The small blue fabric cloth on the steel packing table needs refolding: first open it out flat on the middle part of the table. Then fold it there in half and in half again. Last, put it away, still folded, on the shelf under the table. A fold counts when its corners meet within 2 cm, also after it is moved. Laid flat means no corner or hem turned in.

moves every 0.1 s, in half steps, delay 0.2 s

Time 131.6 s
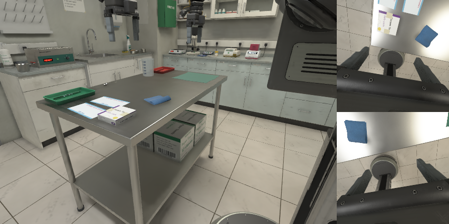C524 R534511498500600500554500584110e596429499 L460507425500600500554500584110e493434370

hold
R498500499500498500500
R493504501500492500500
R482512499502484501500
R469522499502472501500e468520500
R455530495504458502500e456530501
R444540494504448500500e445540500
R437550490504440500500e438546496
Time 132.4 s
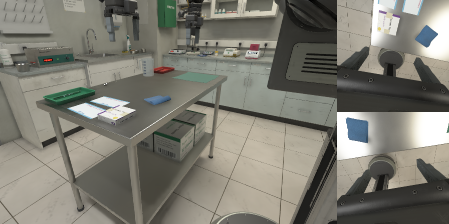C524 R531513498500600501545500589110e593430499 L460506425500600500554500584110e493434370

R431560485504432500500e432554494
R427568480504426502500e429562493
R428574474504422502500e431568489
R433578472503422499500e434574487
R439580466503424499500e435580485
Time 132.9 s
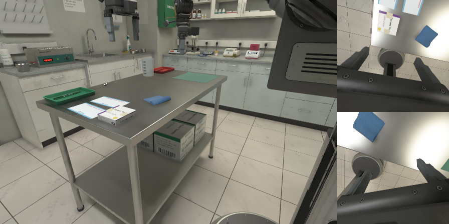C524 R515526495498600503494497600110e577442498 L460506425500600500554500584110e493434370

R445580463502428501500e442576484
R452578462500434500500e452572483
R462570465500442500500e461566483
R472560468500452500500e468560484
R481548473500460500500e475546486
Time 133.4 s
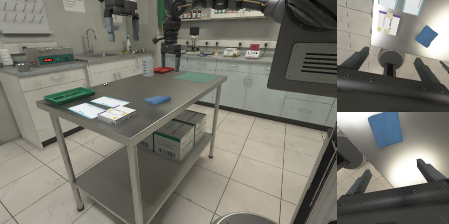C524 R501546487497600503436496577110e562461493 L460507425500600500554500584110e493434370

R487534482500472500500e482530488
R493520487500484500500e489518491
hold
hold
hold
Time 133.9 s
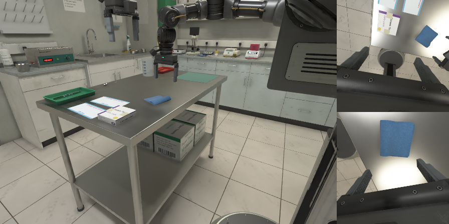C524 R496557481497600502416497554110e556471490 L460507425500600500554500584110e493434370

hold
R494506499498504499460
R467538489497522496460e463518459
R438572480495542493460
R428588476493550492460
R437586477495546493472e426588374
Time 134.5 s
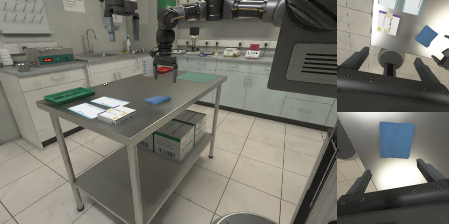C524 R494559481498600501419498559107e553473487 L461506425500600500554500584110e493434370

R460570485497528496500e455566404
R481554494e479550443
R496548503501502503500e492546473
R499544502e497542480
R499530502e500526488
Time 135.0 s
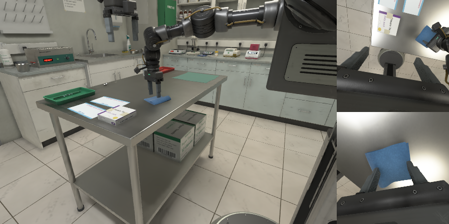C524 R482578476503600497440505580065e538490462 L460507425500600500554500584110e493435370

R498520499
hold
hold
hold
hold
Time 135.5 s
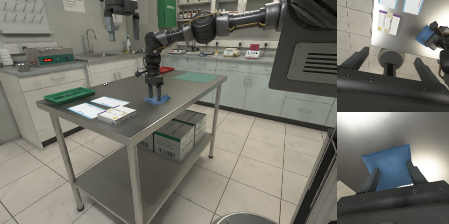C524 R482582476502600497440504580065e538495459 L461506424500600500554500584110e493434370

R499516502500500500490
R501512503500500500490
R503512504502500501490
R503512504502500501490
R503512504502500501490
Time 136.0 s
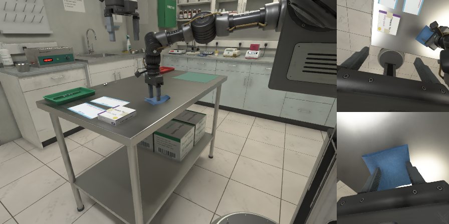C524 R482582476502600496440505580055e538495460 L461506425500600500554500584110e493434370

R502512505502498501490
R502512505502498501490
R502512505502500501490
R503512506503500499490
R502512508502500501490
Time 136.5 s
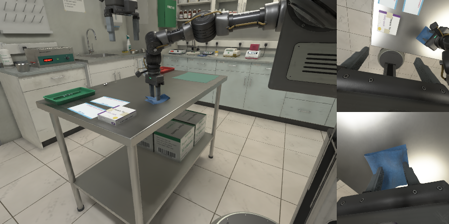C524 R482582476502600496440504580042e539494462 L461506425500600500554500584110e493434370

R502512505502500501490
R502512505502500501490
R502514505500498500490
R502512505500498500491
R500506504502500501493
